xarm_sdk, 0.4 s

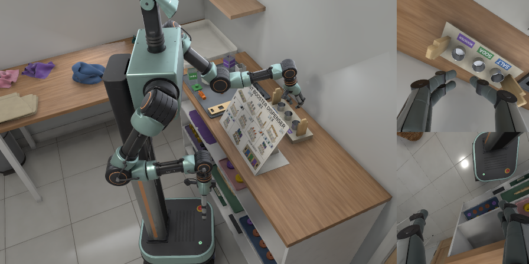R 206 -280 91, 0 -11 -99, 9 99 -11, 126, tips 0 -75 146, 12 74 147, -12 74 147. L 661 238 177, 27 8 -96, -71 69 -14, 24, tips 0 21 145, 12 -19 146, -12 -20 147. Base. Camera 250 -1081 1315, -5 71 -71, 100 1 -6
right.set_servo_cartesian([205.8, -279.8, 91.2, -173.7, 0.8, 175.1])
right.set_gripper_position(850)
right.move_thumb(0.0, -74.9, 145.6)
right.move_index(11.5, 73.7, 146.7)
right.move_middle(-11.5, 73.7, 146.7)
left.set_servo_cartesian([661.4, 238.3, 176.7, -171.7, 13.8, -132.4])
left.set_gripper_position(162)
left.move_thumb(0.0, 21.3, 145.4)
left.move_index(11.5, -19.5, 146.1)
left.move_middle(-11.5, -20.2, 146.7)
base.move(0.0, 0.0, 0.0)

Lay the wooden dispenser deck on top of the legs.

right.set_servo_cartesian([205.8, -280.1, 91.1, -173.6, 0.9, 175.1])
right.move_index(11.5, 73.6, 146.8)
right.move_middle(-11.5, 73.6, 146.8)
left.set_servo_cartesian([627.9, 318.2, 190.5, -166.7, 8.5, -102.5])
left.set_gripper_position(164)
left.move_thumb(0.0, 21.7, 145.4)
left.move_index(11.5, -18.9, 146.1)
left.move_middle(-11.5, -20.5, 146.6)
base.move(0.0, -0.1, 0.0)
